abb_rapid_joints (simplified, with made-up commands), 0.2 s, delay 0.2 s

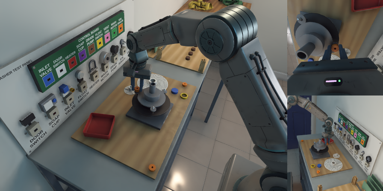R joints 12 40 -9 83 7 57 -135, 619 -180 966, 0 0 -100, 93 38 0, 24. Torso joints 533. Base. Camera 275 358 1527, 36 -63 -69, -85 -53 4
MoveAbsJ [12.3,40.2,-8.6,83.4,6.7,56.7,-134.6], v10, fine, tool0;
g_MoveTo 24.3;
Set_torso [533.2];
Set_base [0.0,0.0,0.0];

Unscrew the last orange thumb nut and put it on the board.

MoveAbsJ [12.6,39.9,-8.1,83.8,6.4,56.2,-136.6], v10, fine, tool0;
g_MoveTo 34.3;
